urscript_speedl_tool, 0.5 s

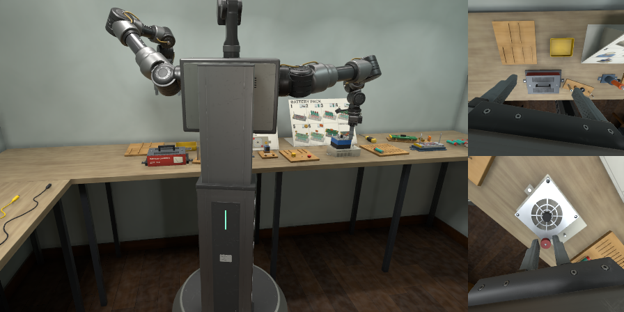R 644 442 1572, 0 100 -1, 36 1 93, 27. L -353 218 1612, 0 100 0, 100 0 -8, 110. Base. Camera 1356, 0 34 94, 100 0 0

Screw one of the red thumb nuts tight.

speedl(in_tool([-0.001, 0.000, 0.001, 0.00, 0.00, -0.27]), a=5) # right
rq_move(255) # right
speedl(in_tool([0.000, 0.000, 0.000, 0.00, 0.00, 0.00]), a=5) # left
rq_move(0) # left
set_base([0.000, 0.000, 0.000])
